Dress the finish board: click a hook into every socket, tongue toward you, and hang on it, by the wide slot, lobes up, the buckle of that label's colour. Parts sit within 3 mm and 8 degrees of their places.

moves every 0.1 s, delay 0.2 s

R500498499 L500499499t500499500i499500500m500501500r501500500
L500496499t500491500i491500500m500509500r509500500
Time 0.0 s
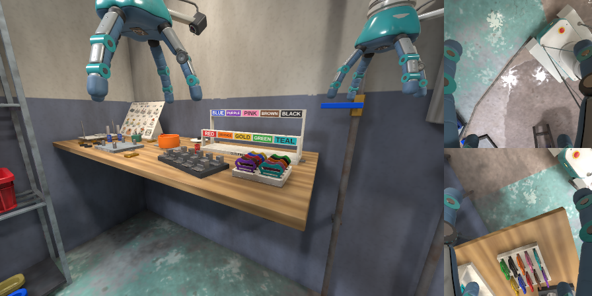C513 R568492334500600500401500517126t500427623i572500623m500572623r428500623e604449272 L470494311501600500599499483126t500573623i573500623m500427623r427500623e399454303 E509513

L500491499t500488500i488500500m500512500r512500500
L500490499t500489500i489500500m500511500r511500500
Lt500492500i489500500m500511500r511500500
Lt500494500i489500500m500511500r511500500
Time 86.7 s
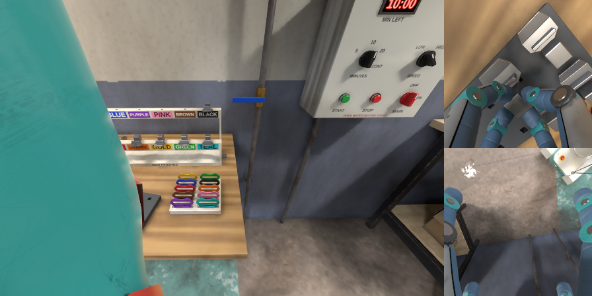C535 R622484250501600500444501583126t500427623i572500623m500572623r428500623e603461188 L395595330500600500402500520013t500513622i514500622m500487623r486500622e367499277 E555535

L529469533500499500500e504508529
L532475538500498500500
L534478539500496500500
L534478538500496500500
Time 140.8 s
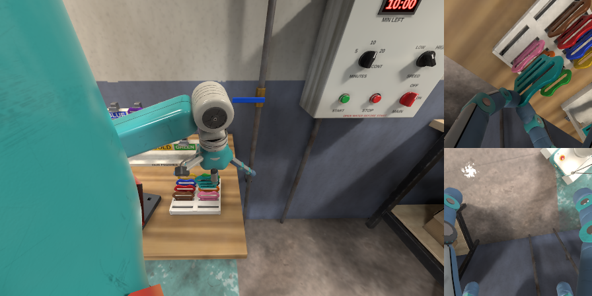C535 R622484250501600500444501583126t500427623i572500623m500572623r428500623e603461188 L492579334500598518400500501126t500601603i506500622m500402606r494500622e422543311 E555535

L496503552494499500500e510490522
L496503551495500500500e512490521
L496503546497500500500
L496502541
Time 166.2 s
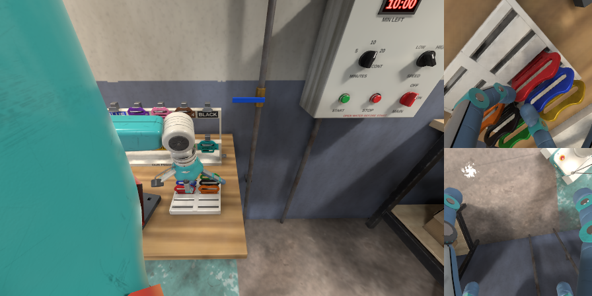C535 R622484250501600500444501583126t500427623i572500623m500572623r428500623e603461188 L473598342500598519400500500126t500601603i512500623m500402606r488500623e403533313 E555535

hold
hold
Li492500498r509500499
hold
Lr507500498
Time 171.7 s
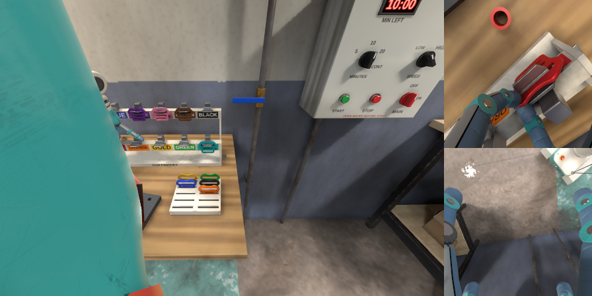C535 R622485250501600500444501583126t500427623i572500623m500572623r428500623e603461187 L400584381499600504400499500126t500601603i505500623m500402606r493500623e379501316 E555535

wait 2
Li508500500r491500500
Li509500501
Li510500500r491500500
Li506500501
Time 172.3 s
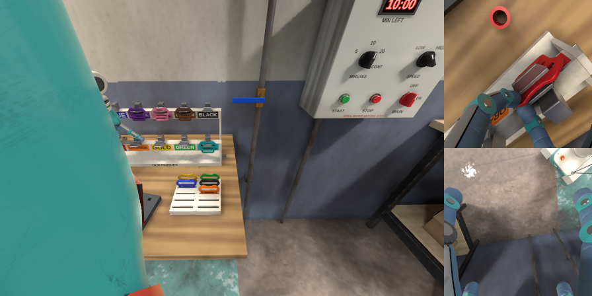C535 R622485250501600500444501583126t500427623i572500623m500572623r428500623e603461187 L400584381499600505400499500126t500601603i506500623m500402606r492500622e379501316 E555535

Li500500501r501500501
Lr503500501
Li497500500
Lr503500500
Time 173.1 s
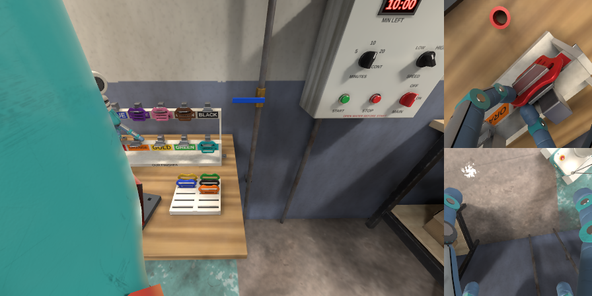C535 R622485250501600500444501583126t500427623i572500623m500572623r428500623e603461188 L400584381499600505400499500126t500601603i512500623m500402606r488500623e379501316 E555535

L500483490
L501486480
L508492474
L517497472501500500500
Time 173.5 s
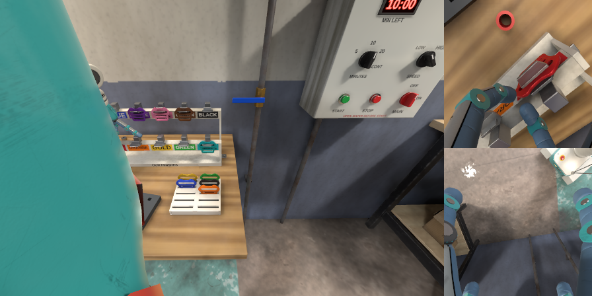C535 R622485250501600500444501583126t500427623i572500623m500572623r428500623e603461187 L400579378499600505400499500126t500601603i512500623m500402606r488500623e376497314 E555535

L532501475
L544504480502500499500
L550505483502500499500
L551505484502500499500
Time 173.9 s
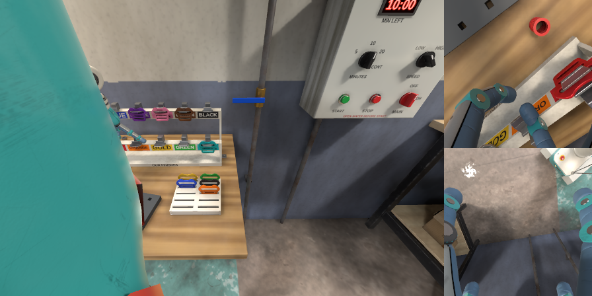C535 R622485250501600500444501583126t500427623i572500623m500572623r428500623e603461188 L410578367498600506400498500126t500601603i512500623m500402606r488500623e373495309 E555535

L551505484503500500500e514524509
L551505484503500500500
L552505484503500499500
L551505485503500499500
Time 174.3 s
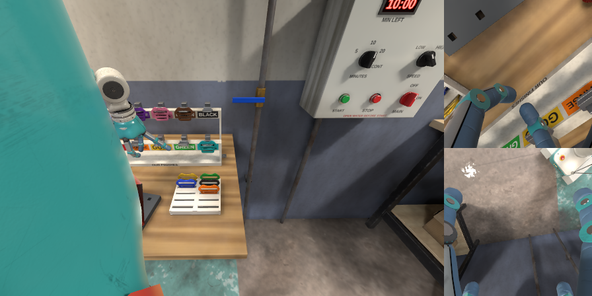C535 R622484250501600500444501583126t500427623i572500623m500572623r428500623e603461188 L430580361499600510400499500126t500601603i512500623m500402606r488500623e377503312 E555535

L551505485503500499500
L551504484503500499500
L551504484
L550505484502500500500
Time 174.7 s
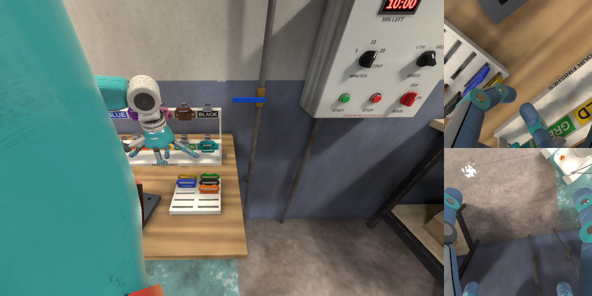C535 R622484250501600500444501583126t500427623i572500623m500572623r428500623e603461188 L455583353500599515400500500126t500601603i512500623m500402606r488500623e388515317 E555535

L550506484502500500500e541530504
L549508485502500499500e543528501
L544513486
L536517488
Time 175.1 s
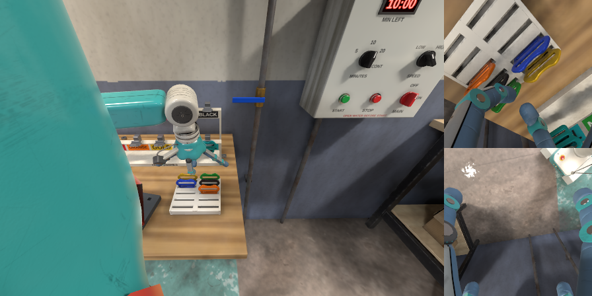C535 R622484250501600500444501583126t500427623i572500623m500572623r428500623e603461188 L475585347500598518400500500126t500601603i512500623m500402606r488500623e404528321 E555535

L524516492
L512513496
L503508498
L500502499
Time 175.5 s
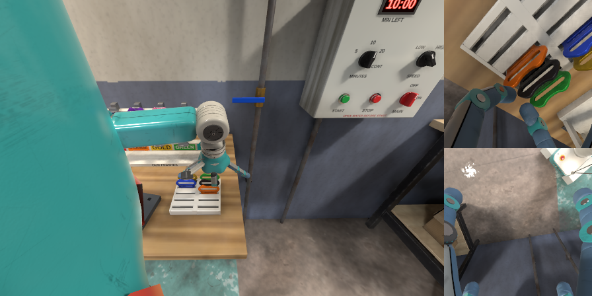C535 R622485250501600500444501583126t500427623i572500623m500572623r428500623e603461187 L492593342500598519400500500126t500601603i512500623m500402606r488500623e419537320 E555535

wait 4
L499498500
hold
hold
L499499500
hold
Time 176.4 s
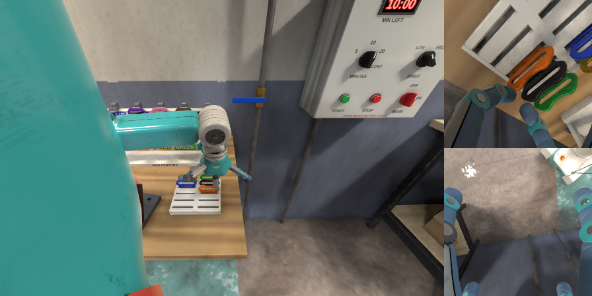C535 R622485250501600500444501583126t500427623i572500623m500572623r428500623e603461188 L492594342500598519400500500126t500601603i512500623m500402606r488500623e420538320 E555535

L499500499
L499505499500501500500
L499510498
L499511498
L499510499
L499505500
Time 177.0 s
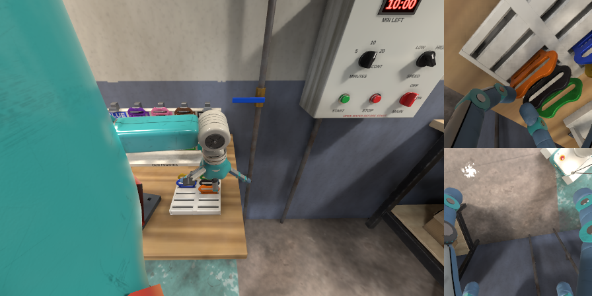C535 R622485250501600500444501583126t500427623i572500623m500572623r428500623e603461188 L492598341500598519400500501126t500601603i512500623m500402606r488500623e420538319 E555535

hold
hold
Li492500498r508500498
hold
hold
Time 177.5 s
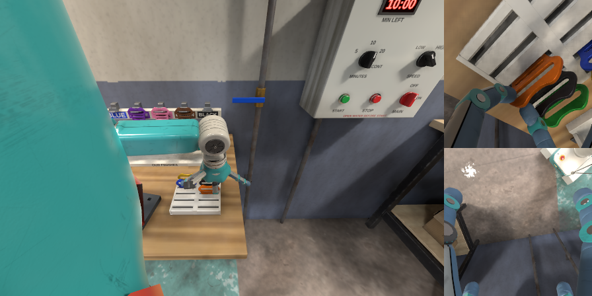C535 R622485250501600500444501583126t500427623i572500623m500572623r428500623e603461188 L492600341500598519400500501126t500601603i511500623m500402606r489500623e420539318 E555535

Li494500497r506500498
Li491500495r509500496
Li488500493r512500494
Li485500490r514500491
Li483500489r515500490
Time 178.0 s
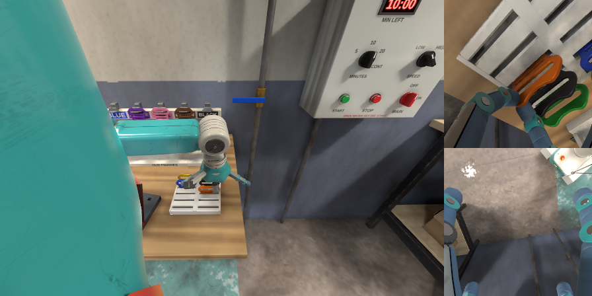C535 R622485250501600500444501583126t500427623i572500623m500572623r428500623e603461188 L492600341500598519400500500126t500601603i507500623m500402606r494500623e420539318 E555535

Li481500487r516500489
hold
hold
L500490500
L500480500
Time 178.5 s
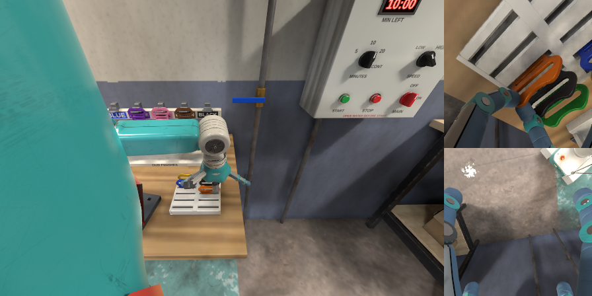C535 R622485250501600500444501583126t500427623i572500623m500572623r428500623e603461188 L492600341500598519400500500126t500601603i506500622m500402606r494500622e420539318 E555535

L500468500
L499460500
L493461502
L485469505
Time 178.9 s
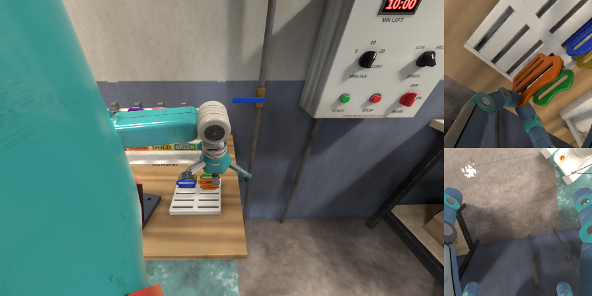C535 R622485250501600500444501583126t500427623i572500623m500572623r428500623e603461188 L492590342501598519400500501126t500601603i506500622m500402606r494500622e420537320 E555535

L470482509498500501500
L458494514
L450499517497499500500e458479492
L447501518496499500500e458477489
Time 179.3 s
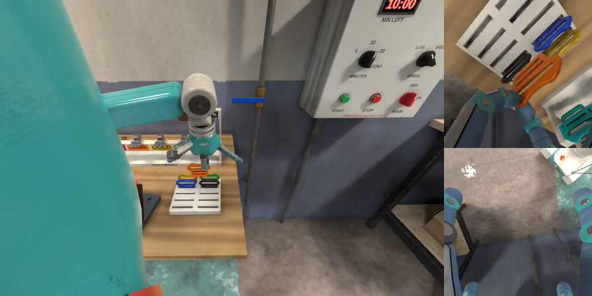C535 R622485250501600500444501583126t500427623i572500623m500572623r428500623e603461188 L483579345500598517400500501126t500601603i506500622m500402606r494500622e413532323 E555535

L447501519497500501500e461475489
L446501519497500501500
L446501519496500500500
L446501519496499501500
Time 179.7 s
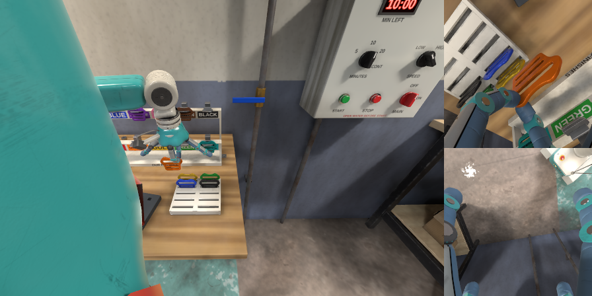C535 R622484250501600500444501583126t500427623i572500623m500572623r428500623e603461188 L460580353499599513400499500126t500601603i506500622m500402606r494500622e395522320 E555535

L447501520497499501500
L449501521498500501500
L456502525
L464503527499500500500e497494501
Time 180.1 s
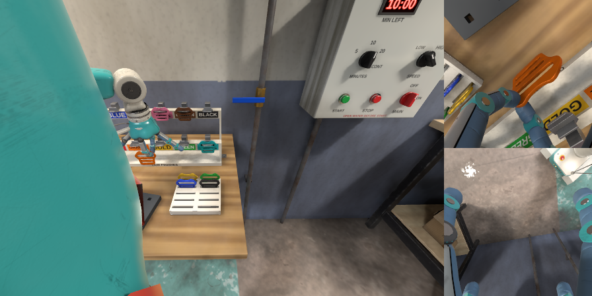C535 R622484250501600500444501583126t500427623i572500623m500572623r428500623e603461188 L437581362499600507400499499126t500601603i506500622m500402606r494500622e383510315 E555535

L475502523e502499504
L485501517e503500505
L494500509
L498499502
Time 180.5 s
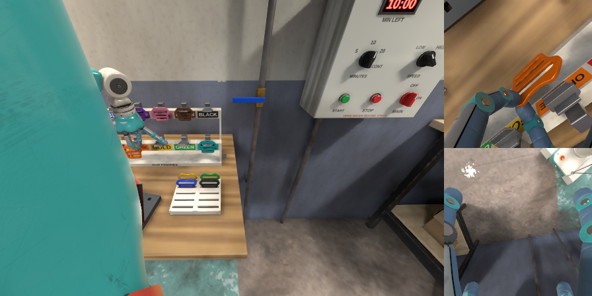C535 R622484250501600500444501583126t500427623i572500623m500572623r428500623e603461188 L424582372499600505400499499126t500601603i506500622m500402606r494500622e381506315 E555535

hold
hold
L499500505502500501500
L499500510503501501500
L499500512502501500500
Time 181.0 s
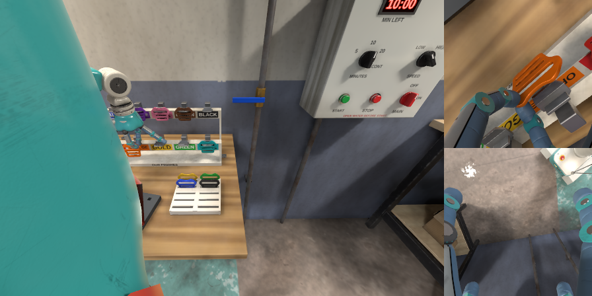C535 R622484250501600500444501583126t500427623i572500623m500572623r428500623e603461188 L422583374499600506400499499126t500601603i506500622m500402606r494500622e381506316 E555535

L499501512501500500500
L500501510
L500501508
L499501505
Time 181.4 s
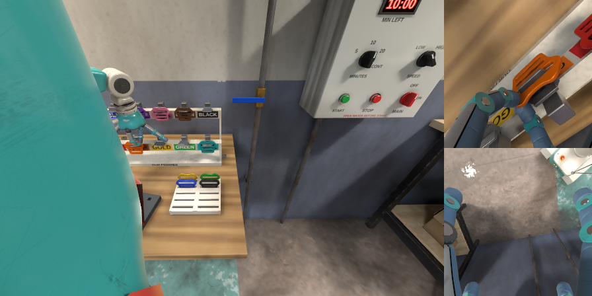C535 R622484250501600500444501583126t500427623i572500623m500572623r428500623e603461188 L422583379498600509400498500126t500601603i506500622m500402606r494500622e383507318 E555535

hold
hold
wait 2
Li506500500r494500500
Li509500500r491500500
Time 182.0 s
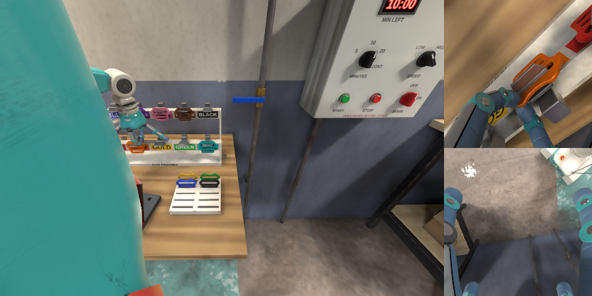C535 R622484250501600500444501583126t500427623i572500623m500572623r428500623e603461188 L422584382498600509400498500126t500601603i506500622m500402606r494500622e384507320 E555535

Li509500500r491500500
Li507500501
Li503500502r499500501
Li498500501r502500501
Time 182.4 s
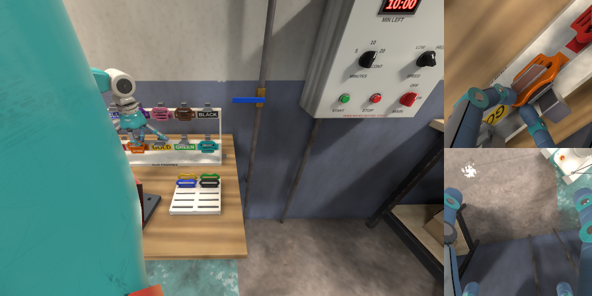C535 R622484250501600500444501583126t500427623i572500623m500572623r428500623e603461188 L422584382498600509400498500126t500601603i512500621m500402606r488500622e384507320 E555535

Lr503500501
Li497500500
Li498500500
hold
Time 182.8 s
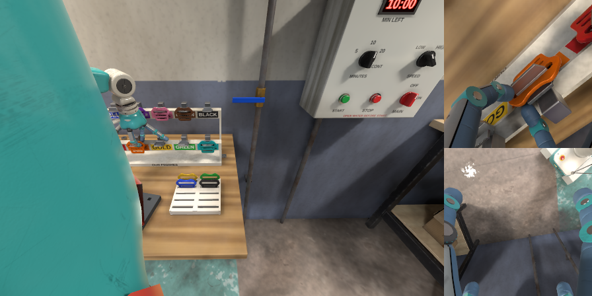C535 R622484250501600500444501583126t500427623i572500623m500572623r428500623e603461188 L422584382498600509400498500126t500601603i514500623m500402606r487500623e384507320 E555535

hold
L500491500
L500484498
L500483491
L501485483
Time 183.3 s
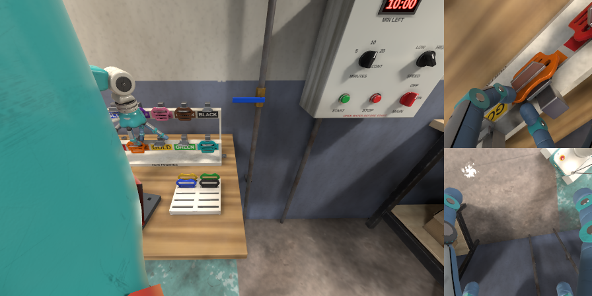C535 R622484250501600500444501583126t500427623i572500623m500572623r428500623e603461188 L422583382498600509400498500126t500601603i512500623m500402606r488500623e384507320 E555535

L506491476501500500500
L513498471501500499500
L526503471502500499500
L537506474503500499500
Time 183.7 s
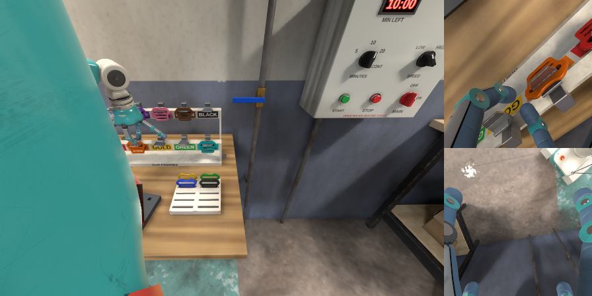C535 R622484250501600500444501583126t500427623i572500623m500572623r428500623e603461188 L424577373498600510400498500126t500601603i512500623m500402606r488500623e380503316 E555535

L544508478503500499500
L546509480503500499500
L546508480e522528505
L546508480502500500500
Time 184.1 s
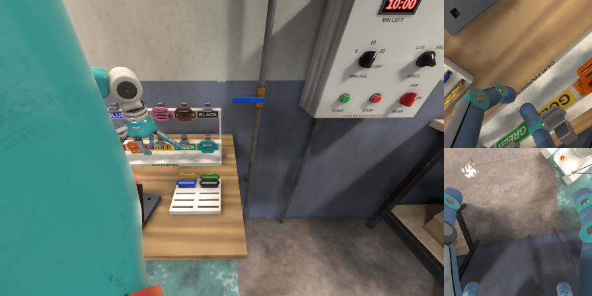C535 R622484250501600500444501583126t500427623i572500623m500572623r428500623e603461188 L440580362499599514400499500126t500601603i512500623m500402606r488500623e381509314 E555535

L546510480503501499500
L544512480503501499500
L538516483
L531519486
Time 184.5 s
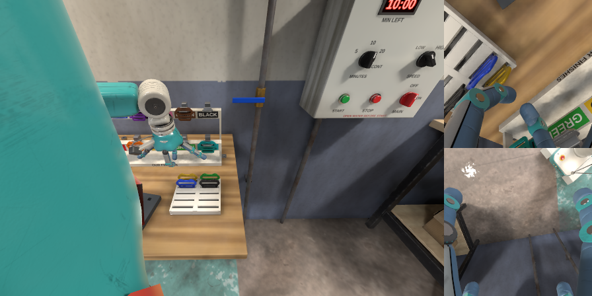C535 R622485250501600500444501583126t500427623i572500623m500572623r428500623e603461188 L461585354500598518400500500126t500601603i512500623m500402606r488500623e392521317 E555535

L520518491
L510513495
L503507498
L500501499
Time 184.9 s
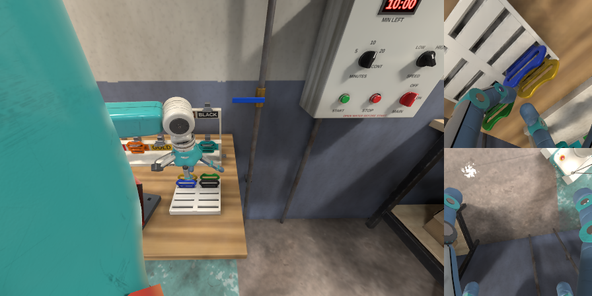C535 R622485250501600500444501583126t500427623i572500623m500572623r428500623e603461187 L472593348500598519400500500126t500601603i512500623m500402606r488500623e403530317 E555535

hold
hold
L499505500
L499511499
L500512499
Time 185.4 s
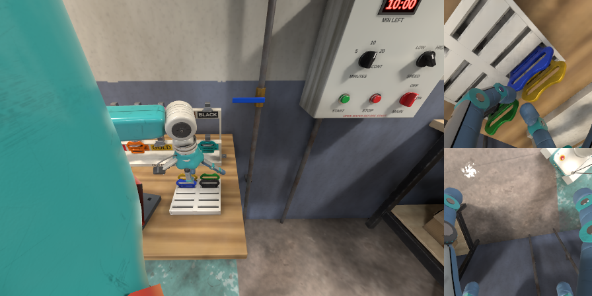C535 R622485250501600500444501583126t500427623i572500623m500572623r428500623e603461188 L473594348500598519400500500126t500601603i512500623m500402606r488500623e404531316 E555535

L500510500
L499506500
hold
hold
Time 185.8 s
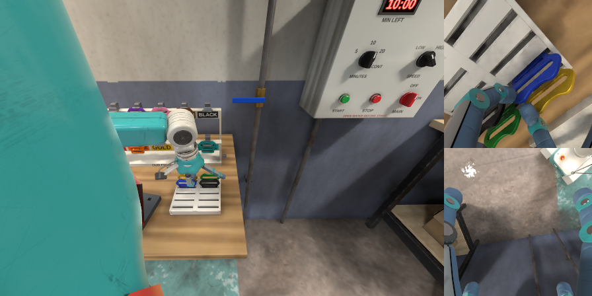C535 R622485250501600500444501583126t500427623i572500623m500572623r428500623e603461188 L473599348500598519400500500126t500601603i512500623m500402606r488500623e405533315 E555535

hold
Li492500498r508500498
hold
Lr507500498
Li494500498r506500498
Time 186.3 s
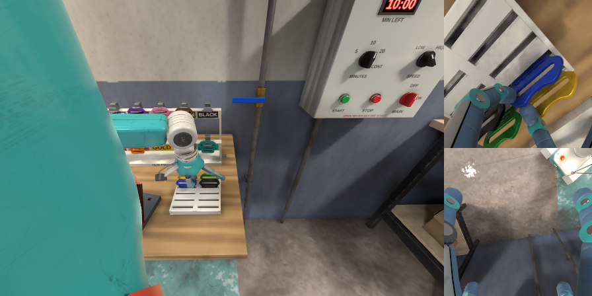C535 R622485250501600500444501583126t500427623i572500623m500572623r428500623e603461188 L473600348500598519400500500126t500601603i510500623m500402606r489500623e405533315 E555535

Li491500497r509500496
Li489500494r512500493
Li486500492r515500491
Li485500490r517500489
Li485500490r518500488
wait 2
L500490500
L500480500501499500500
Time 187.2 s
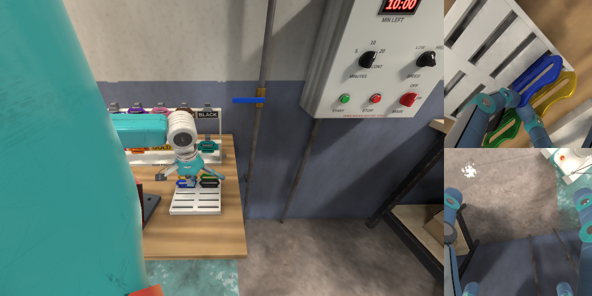C535 R622485250501600500444501583126t500427623i572500623m500572623r428500623e603461188 L473600348500598519400500500126t500601603i506500622m500402606r494500623e405533315 E555535

L500467500
L499458500500500500500
L495456502
L488459506499500500500e488486508
